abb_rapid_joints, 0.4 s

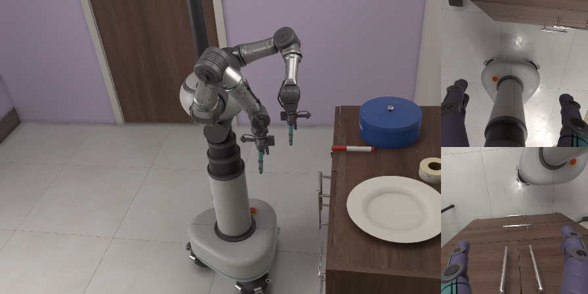R joints 168 21 -12 142 -42 -27 -69, 208 -250 522, 0 0 -100, 0 100 0, 83, tips 0 -50 96, 8 49 97, -8 49 97. L joints 111 5 58 105 106 57 0, 276 -7 459, 0 0 -100, 0 -100 0, 83, tips 0 50 96, 8 -49 97, -8 -49 97. Torso joints 198. Camera 469 -1485 1485, -25 78 -57, 97 22 -13
T_ROB_R: MoveAbsJ [167.5,21.3,-12.2,141.9,-41.7,-26.8,-68.8], vmax, fine, tool0;
T_ROB_R: g_MoveTo 83.2;
T_ROB_R: Set_thumb [0.0,-49.8,96.1];
T_ROB_R: Set_index [7.6,49.0,96.9];
T_ROB_R: Set_middle [-7.6,49.0,96.9];
T_ROB_L: MoveAbsJ [111.1,4.8,58.2,105.1,105.5,57.1,-0.3], vmax, fine, tool0;
T_ROB_L: g_MoveTo 83.2;
T_ROB_L: Set_thumb [0.0,50.0,96.0];
T_ROB_L: Set_index [7.6,-49.3,96.7];
T_ROB_L: Set_middle [-7.6,-49.3,96.7];
Set_torso [198.2];

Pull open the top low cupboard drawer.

T_ROB_R: MoveAbsJ [168.7,21.4,-12.0,141.7,-40.7,-28.2,-69.6], vmax, fine, tool0;
T_ROB_L: MoveAbsJ [111.5,5.2,58.8,105.2,106.0,57.7,-0.6], vmax, fine, tool0;
Set_torso [156.0];
